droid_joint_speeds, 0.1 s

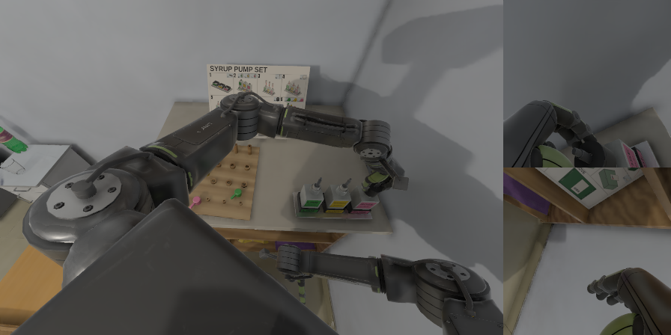R joints 57 2 -125 93 -135 95 -82, 241 -76 686, -36 -56 -75, 91 -4 -40, 96, tips 15 -12 123, 21 106 124, 4 106 125, -13 107 122, -28 104 102. L joints 76 15 -86 84 60 -56 30, 529 -71 938, -1 0 -100, -71 71 1, 31, tips 16 -24 124, 23 -71 125, 6 -69 125, -10 -40 63, -21 -39 57. Torso joints 458. Base. Head 37 53. Camera 83 46 1418, 47 36 -80, 61 -79 0

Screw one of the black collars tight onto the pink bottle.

[0.00, 0.00, 0.00, 0.00, 0.00, 0.00, 0.00, 0.00, 0.000, 0.000, 0.000, 0.000, 0.000, 0.000, 0.000, 0.000, 0.000, 0.000, 0.000, 0.000, 0.000, 0.000, 0.000, -0.06, -0.09, 0.21, -0.59, 1.38, 0.01, -2.50, 0.83, 0.000, 0.000, 0.000, -0.001, 0.014, -0.004, 0.003, 0.012, 0.002, 0.000, 0.000, 0.000, 0.000, 0.000, 0.000, 0.001, 0.000, 0.000, 0.00, 0.00, 0.00]
